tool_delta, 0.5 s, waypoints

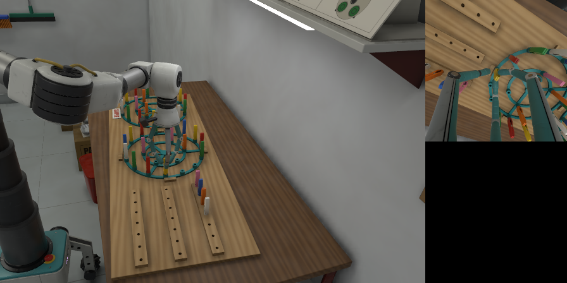R -106 686 927, -2 100 -4, -22 3 98, 19, tips 0 -22 200, 12 5 199, -12 5 199. Base. Camera 769, 4 54 84, 100 -7 0

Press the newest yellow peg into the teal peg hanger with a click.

R501501478500500500508t500501500i505505500m495505500 B500500500
